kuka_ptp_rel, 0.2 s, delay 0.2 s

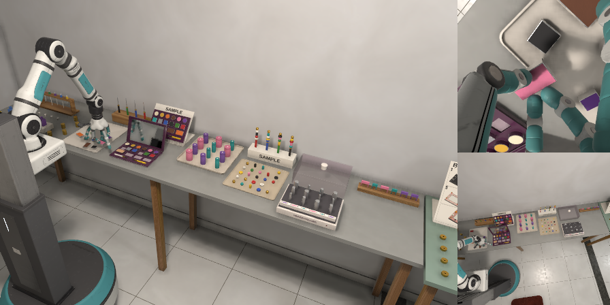R joints -1 36 118 2 26 5, 516 10 58, 0 1 -100, 100 -10 0, 17, tips 0 -17 146, 89 -29 145, 9 14 146, -9 14 146, -94 -30 144. Torso joints 722. Base. Camera -910 -1374 1219, 78 32 -55, 40 -92 4

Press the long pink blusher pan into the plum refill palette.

PTP_REL {A1 6.34, A2 1.03, A3 -2.19, A4 -0.13, A5 1.18, A6 -7.92}
GRIP(2.4)
SET_little({little_x 4.1, little_y 1.2, little_z 2.3})
